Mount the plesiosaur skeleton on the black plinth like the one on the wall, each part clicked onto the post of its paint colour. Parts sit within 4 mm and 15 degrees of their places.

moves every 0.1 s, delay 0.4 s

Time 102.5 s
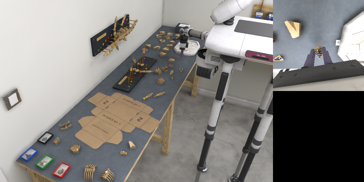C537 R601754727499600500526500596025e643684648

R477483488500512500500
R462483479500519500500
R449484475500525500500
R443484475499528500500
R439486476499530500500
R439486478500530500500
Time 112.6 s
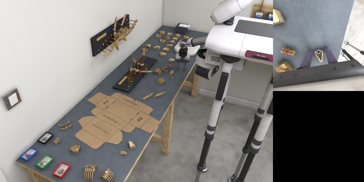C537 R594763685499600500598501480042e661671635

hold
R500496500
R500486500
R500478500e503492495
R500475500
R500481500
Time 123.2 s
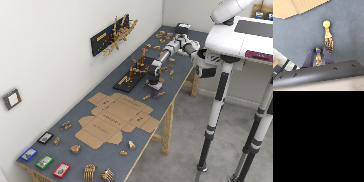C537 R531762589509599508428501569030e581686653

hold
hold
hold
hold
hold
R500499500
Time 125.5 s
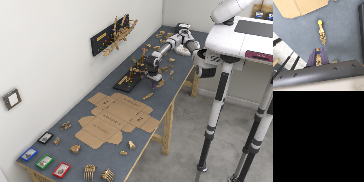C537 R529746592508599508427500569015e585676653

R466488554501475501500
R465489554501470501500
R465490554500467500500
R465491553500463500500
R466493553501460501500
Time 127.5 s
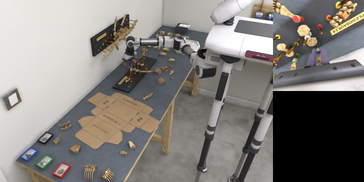C537 R483747668491599508429499429015e578689652

R500508500
hold
hold
hold
R500505500
R500510500
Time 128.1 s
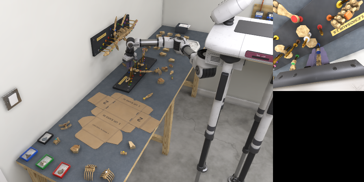C537 R483750668491599508429499429015e578691652

R500514500
R500520500
R500520500
R500519500
R500512500
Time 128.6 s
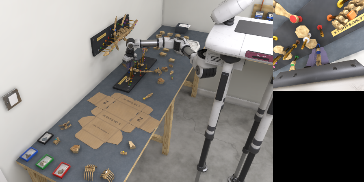C537 R483751668490599508429499429015e578691652

R500505500
R500502500
R500499500
hold
hold
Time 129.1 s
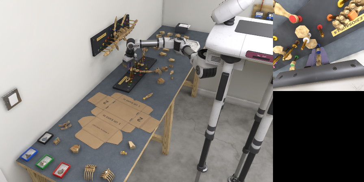C537 R483751668490599509429499429015e578691652

hold
hold
hold
R500499500500500500511
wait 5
R500496500e499502500
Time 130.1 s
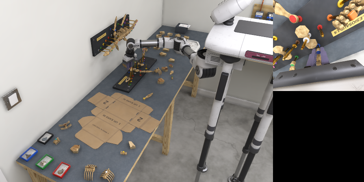C537 R483751668490599509429499429017e578691652

R500488500
R501474500
R502459500
R509457498499503499500
R521466496499506499500
R536482494499510499500
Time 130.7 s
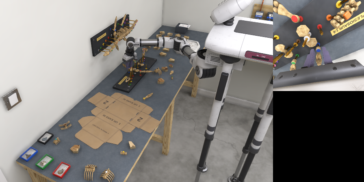C537 R483749668490599508429499429026e578691652

R551496491498514498500
R561506489498517498500
R564513488497519498500
R565517488497519498500
R564519488497518498500e559512500
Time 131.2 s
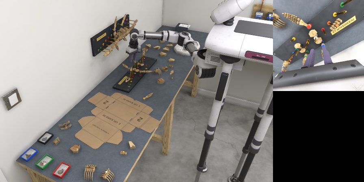C537 R494731666492599508422499437026e585682654

R564520488497518499500
R563520487497518499500
R564521487497519499500
R563521488497518499500
R561520488497518499500
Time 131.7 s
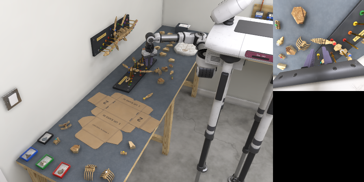C537 R526738659497600506407499464026e614684656

R558519488497517499500
R548516490497514499500
R534512494498510500500
R519506497499505500500
R508503499
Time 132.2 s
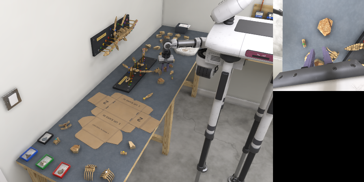C537 R558749652499600502400499496026e645689648

hold
hold
hold
R499506500500501500500
R499513500
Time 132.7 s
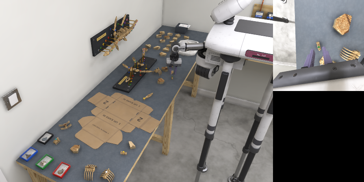C537 R570753650499600500400499508026e660692639

R499518500e498511501
R499518500e500513500
R500517500
R500513500
R500511499
R500505500
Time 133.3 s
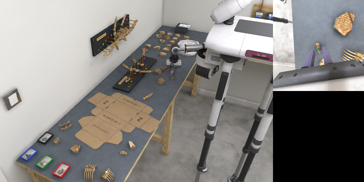C537 R570756650500600500400500509026e659694639

hold
R500501500500500500474
hold
hold
hold
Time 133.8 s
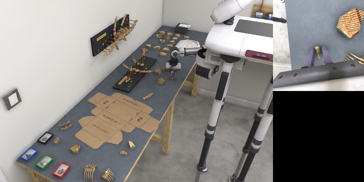C537 R570763650500600500400500509026e659698639

hold
hold
R500500501
R500492500
R500482500
R500476500
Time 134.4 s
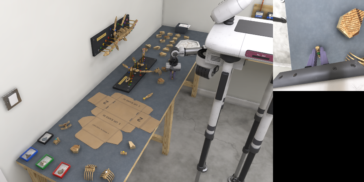C537 R570763650500600500400500509012e659698639

R500476500
R500485500
hold
hold
hold
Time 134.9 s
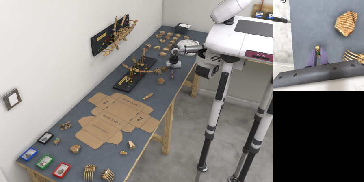C537 R570758650500600500400500509012e659694639

R497494499
R492488497
R477484493500501500500
R461483488500502500500
R448483484500503500500
R443484482500503500500
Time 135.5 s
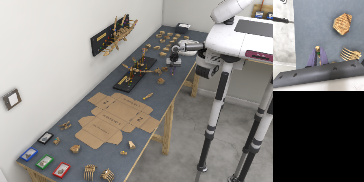C537 R570753649500600500400500509012e659692639

R441485480500503500500
R440486480500503500500
R439487480500503501500
R440487480500503501500
R440487481500503501500
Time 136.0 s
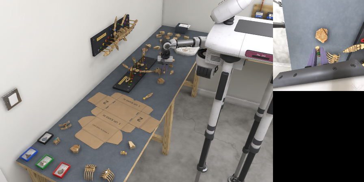C537 R549745644500600500401500512012e639687650

R440487481500503500500
R439488481500503500500
R441489481500503501500
R447492482500503501500
R455497485500503501500
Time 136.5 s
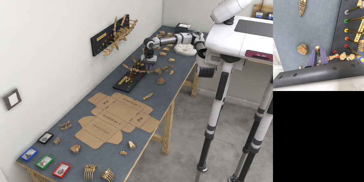C537 R521738635500600499401500517012e605682656

R471503491
R486508497
R496507500
hold
hold
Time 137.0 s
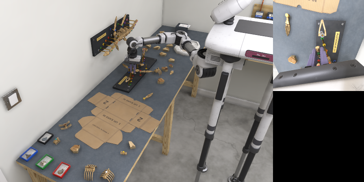C537 R490733625500600499403501523012e576679651

hold
R500502500
R500504500
R500506499
R500507499
R500505500
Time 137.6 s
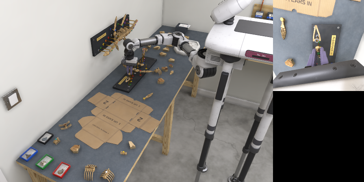C537 R486735624500600499403500523012e573680650

hold
hold
hold
R500505500
R500510500
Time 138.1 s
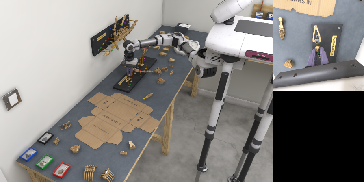C537 R486737624500600499403500524012e573681650

R500514500
R500519500e500513501
R500520500
R500518500
R500511500
R500504500
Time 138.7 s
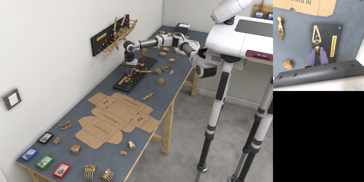C537 R486738624499600499403499524012e573682650

R500501500
R500498500
hold
hold
hold
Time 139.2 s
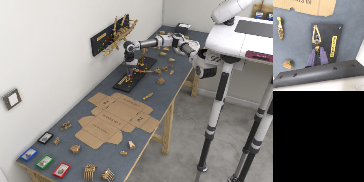C537 R486739624499600499403500524012e573683650

hold
hold
R500500500
hold
hold
hold
R500500500500500500510
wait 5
R500497500
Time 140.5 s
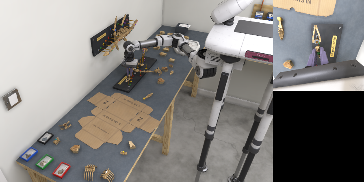C537 R486739624500600499403500524012e573683650

R500488500
R501478498
R504472494500502500500
R509476487500505500500
R516490476500509500500
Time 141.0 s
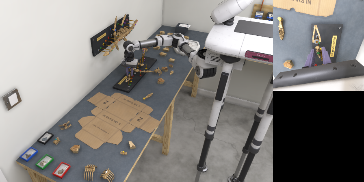C537 R486738624500600499403500524022e573683650

R522508465500512500500
R528523458500515499500
R530531454500517499508
R531534452499517500500
R531535453499517500500
